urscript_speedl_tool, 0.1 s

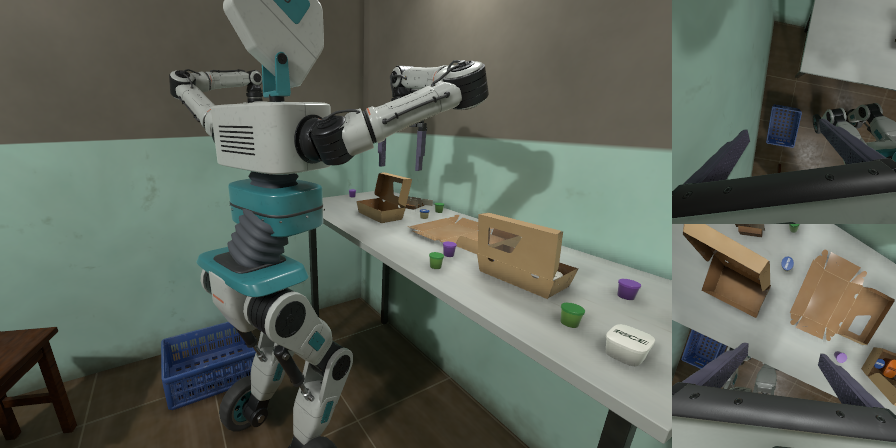R 203 156 1079, 0 100 0, 72 0 -70, 128. L -344 110 1512, 0 100 0, 72 0 -70, 128. Base. Camera 390, 0 31 95, 100 1 0

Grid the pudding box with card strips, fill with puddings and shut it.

speedl(in_tool([0.000, 0.000, 0.000, 0.00, 0.00, 0.00]), a=5) # right
rq_move(0) # right
speedl(in_tool([0.000, 0.000, 0.000, 0.00, 0.00, 0.00]), a=5) # left
rq_move(0) # left
set_base([0.103, 0.003, -0.52])
